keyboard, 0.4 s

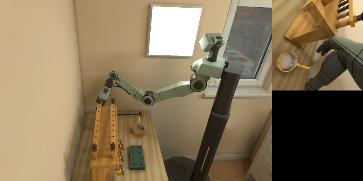R -241 947 1368, -38 90 22, -21 15 -97, 104, tips 19 -6 149, 31 118 150, 8 118 150, -13 49 80. Base. Camera 1147, 3 51 86, 100 -5 0

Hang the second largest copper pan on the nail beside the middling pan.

> d18 f91 w3 q8 l8 x1
